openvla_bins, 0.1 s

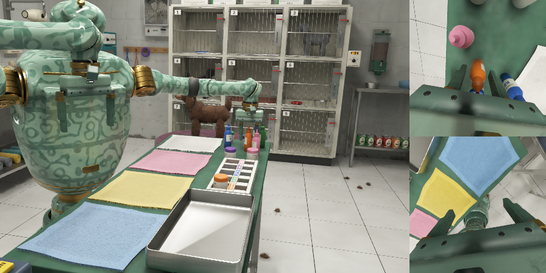R -291 -31 899, -3 97 24, -75 14 -65, 110. L 186 6 1541, -2 97 23, -98 -7 21, 51. Base. Camera 430, 3 -97 -24

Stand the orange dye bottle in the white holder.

128 128 128 128 128 128 255 128 129 128 128 128 128 110 128 128 128
